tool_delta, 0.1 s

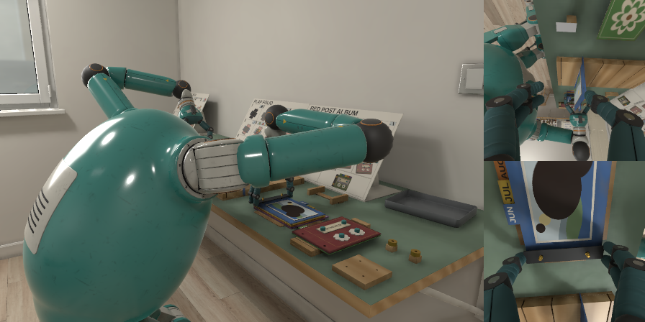R 92 347 985, -3 100 0, -85 -3 -53, 116, tips 0 -67 146, 12 66 147, -12 66 147. L -149 230 1218, 34 77 -54, 85 0 53, 62, tips 0 40 146, 12 -39 147, -12 -39 147. Base. Camera 378, 0 24 97, 100 0 0

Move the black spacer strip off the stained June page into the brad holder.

R500500500500500500485t500506501i500496501m500497500 L500500500500500500501t500500500i500500500m500500500 B500500500
